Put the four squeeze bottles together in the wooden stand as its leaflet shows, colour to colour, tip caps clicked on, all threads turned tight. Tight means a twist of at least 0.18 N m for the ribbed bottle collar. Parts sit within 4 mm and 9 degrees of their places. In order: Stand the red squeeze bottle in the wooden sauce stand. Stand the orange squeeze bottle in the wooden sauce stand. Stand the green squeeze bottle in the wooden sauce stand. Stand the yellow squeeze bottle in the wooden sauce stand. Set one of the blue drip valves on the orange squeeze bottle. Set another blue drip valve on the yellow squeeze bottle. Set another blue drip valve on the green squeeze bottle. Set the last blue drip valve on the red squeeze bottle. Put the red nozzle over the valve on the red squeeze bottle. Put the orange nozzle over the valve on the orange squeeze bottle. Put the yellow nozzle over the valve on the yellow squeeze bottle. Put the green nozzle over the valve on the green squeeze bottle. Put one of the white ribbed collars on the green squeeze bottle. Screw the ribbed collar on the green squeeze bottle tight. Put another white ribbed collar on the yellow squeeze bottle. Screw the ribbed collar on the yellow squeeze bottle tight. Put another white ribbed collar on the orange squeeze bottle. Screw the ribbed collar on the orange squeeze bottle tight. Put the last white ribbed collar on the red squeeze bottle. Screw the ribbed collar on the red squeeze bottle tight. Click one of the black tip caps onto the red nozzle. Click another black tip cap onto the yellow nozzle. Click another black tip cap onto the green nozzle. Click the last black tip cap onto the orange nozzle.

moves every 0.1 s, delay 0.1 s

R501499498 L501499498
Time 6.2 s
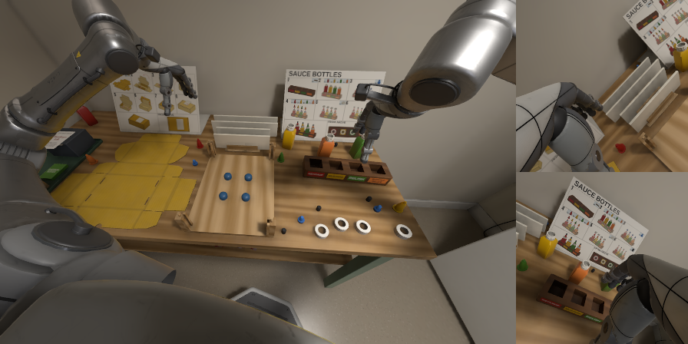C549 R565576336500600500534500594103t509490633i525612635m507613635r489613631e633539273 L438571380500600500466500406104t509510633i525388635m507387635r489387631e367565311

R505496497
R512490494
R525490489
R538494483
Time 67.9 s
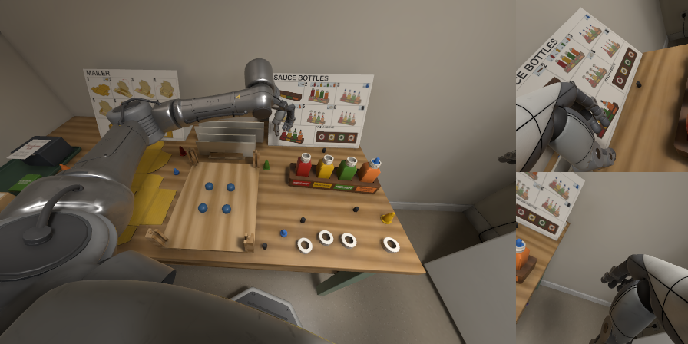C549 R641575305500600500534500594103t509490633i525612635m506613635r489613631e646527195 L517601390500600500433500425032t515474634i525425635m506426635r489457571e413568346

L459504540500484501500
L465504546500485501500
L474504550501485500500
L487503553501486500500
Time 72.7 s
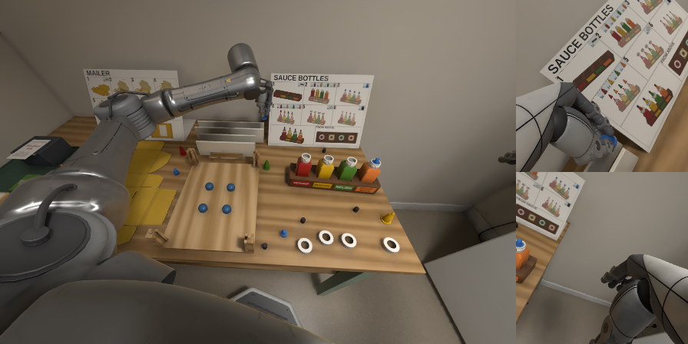C549 R642575305500600500534500594103t509490633i525612635m506613635r489613631e646527195 L508596405499600501444501417003t516462635i526443636m507441636r489455563e415565347

L538498455499515499500
L539497456499515500500
L540498458499515500500
L541498459499514500500
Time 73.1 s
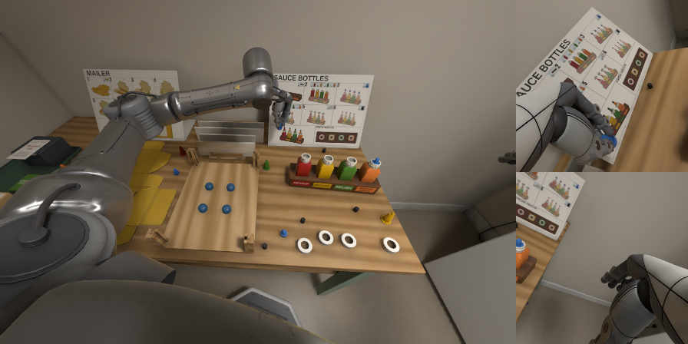C549 R641575305500600500534500594103t509490633i525612635m506613635r489613631e646527195 L524595387500600501428500430003t516462635i526443636m507441636r489455563e422566349

L541497459499513499500
L540497460499512499500
L540498460500512500500
L539498460500511500500
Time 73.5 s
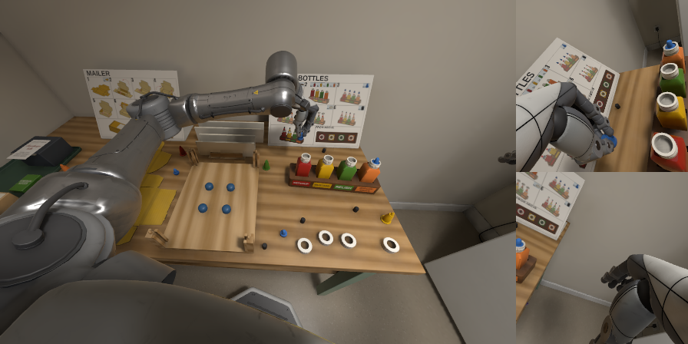C549 R641575305500600500534500594103t509490633i525612635m506613635r489613631e645527196 L543595368499600500416500446003t516462635i526443636m507441636r489455563e435567351

L536500463500509499500
L531501469500507499500t500494498m500504498
L522504477e521501500
L513506485499502500500e515503499
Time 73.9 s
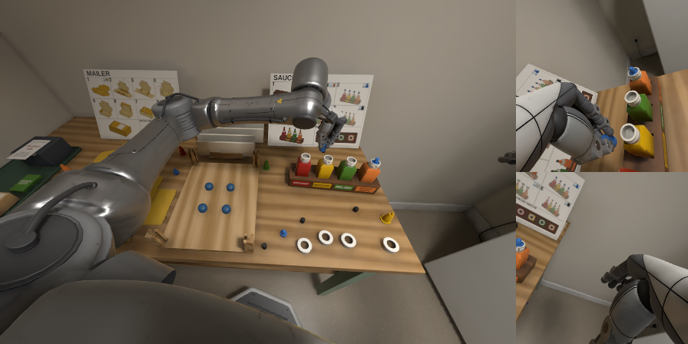C549 R641575305500600500534500594103t509490633i525612635m506613635r489613631e645527196 L556595356500600501411500455003t516462634i526443636m507442636r489455563e447567352

L505504492e507504499
Le502501500
L499499499500500499500
hold
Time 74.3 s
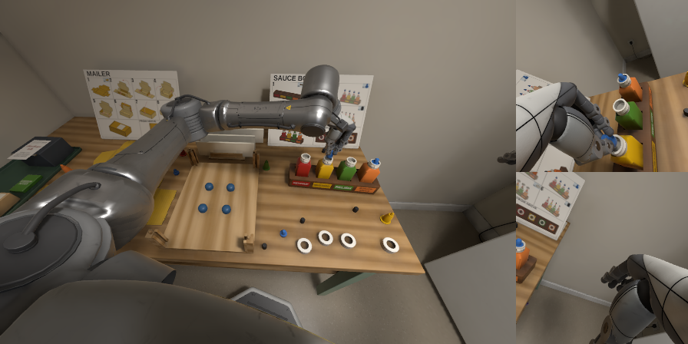C549 R641575305500600500534500594103t509490633i525612635m506613635r489613631e645527196 L558597353500600500410500456003t516462634i526443636m507442635r489455563e449568352

L499499499
L499502499
L499504499
L499506500
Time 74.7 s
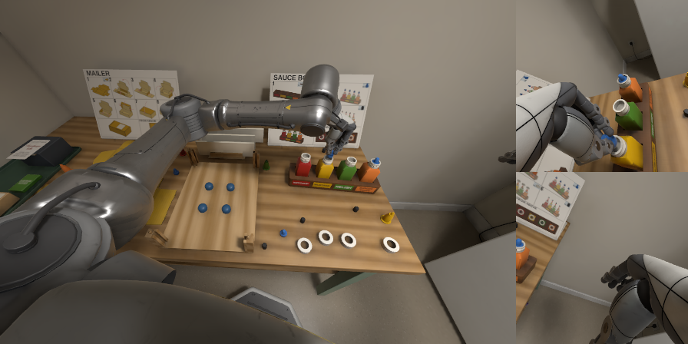C549 R641575306500600500534500594103t509490633i525612635m506613635r489613631e645527196 L558598353500600500410500456003t516462634i526443636m507442635r489455563e449568352

L499507500
L499508499
L499508499
hold
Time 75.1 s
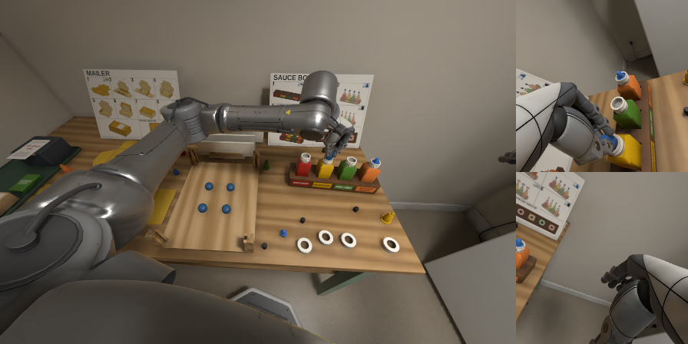C549 R641575305500600500534500594103t509490633i525612635m506613635r489613631e645527196 L559601353500600500410500456003t516462634i526443636m507442635r489455563e449571351

hold
hold
Lt500495499i500502500m499503499
Lt500498500i500501500m500501500
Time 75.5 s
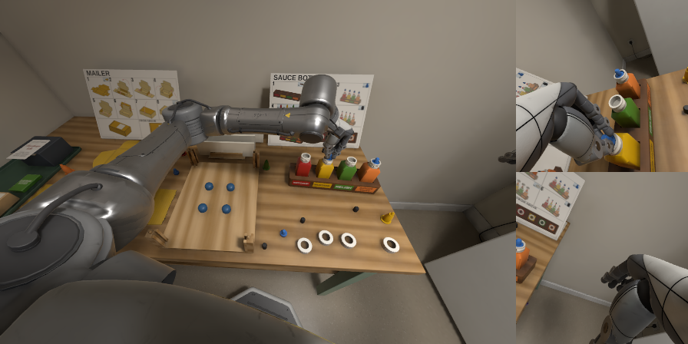C549 R641575306500600500534500594103t509490633i525612635m506613635r489613631e645527196 L559602353500600500410500456003t516462634i526443636m507442635r489455563e449571351

Lt500501500i500500499m500499500
Li500499500
Lt500501500i500498500m500499500
Lt500501500m500499500
